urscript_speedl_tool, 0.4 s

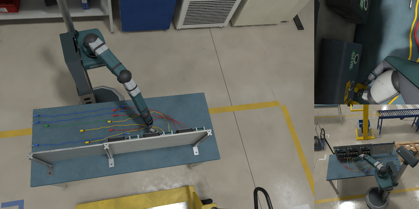R 212 1850 474, 81 33 -48, -40 91 -6, 1, tips 16 36 124, 16 59 126, 7 45 63. Base. Camera 2802, 10 92 37, 99 -11 0

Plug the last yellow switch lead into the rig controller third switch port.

speedl(in_tool([0.003, -0.002, 0.000, -0.02, -0.02, 0.01]), a=5)
rq_move(255)
set_thumb([0.006, 0.034, -0.020])
set_index([0.009, -0.032, -0.022])
set_middle([0.000, 0.000, 0.000])
set_base([0.000, 0.000, 0.000])
